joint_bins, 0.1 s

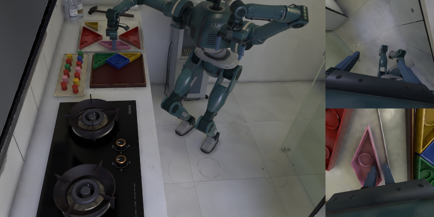R joints 69 93 -70 107 -89 89 59, 350 -485 29, -1 0 -100, 71 71 0, 21. L joints -9 134 41 109 -40 96 -138, 329 256 294, 0 0 -100, 0 -100 0, 110. Torso joints 263. Base. Camera 1493 732 1021, -60 -43 -67, -62 78 6

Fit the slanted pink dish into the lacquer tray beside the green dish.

128 128 128 128 128 128 128 0 128 128 128 128 128 128 128 255 128 128 128 128
